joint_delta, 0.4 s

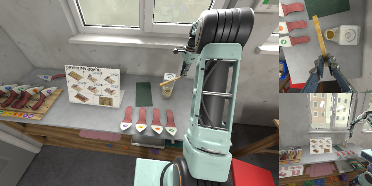R joints 1 40 -11 74 6 66 69, 618 -87 267, 1 -3 -100, 99 16 0, 13. Torso joints 409. Base. Head 6 49. Camera -2 143 763, 66 7 -75, 10 -99 0

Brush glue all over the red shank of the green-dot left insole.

R428499459515434468569496 B500500500 E499500
